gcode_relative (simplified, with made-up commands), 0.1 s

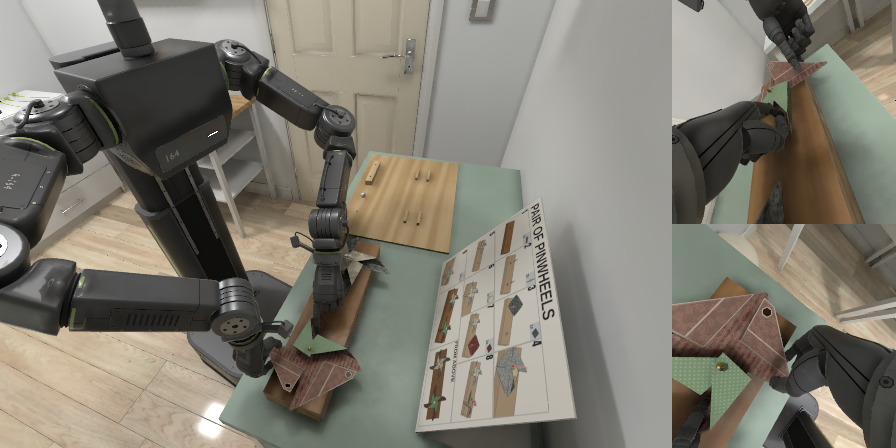R 487 -217 827, -5 60 -80, 6 -80 -60, 9, tips 12 25 105, 13 56 106, 5 37 63, -8 34 55, -18 33 50. L 510 -75 810, 2 -4 -100, -49 87 -4, 0, tips 28 -65 80, 24 -94 101, 5 -34 54, -8 -32 49, -18 -31 46. Base. Camera 782 -376 1438, -43 60 -67, 84 54 -6

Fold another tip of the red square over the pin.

T1 G91 G1 X1.1 Y2.2 Z1.0 A0.0 B0.0 C0.0 S7.8
